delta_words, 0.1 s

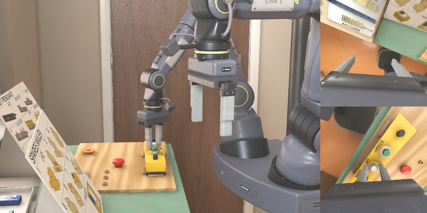R -23 445 1533, 0 100 0, -72 0 -70, 33. L 95 205 852, 0 100 0, -36 0 93, 110. Base. Camera 523, 0 20 98, 100 0 0

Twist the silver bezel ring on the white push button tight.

R up 1 cw 29 close 32 L right 0 tipaway 0 B500500500
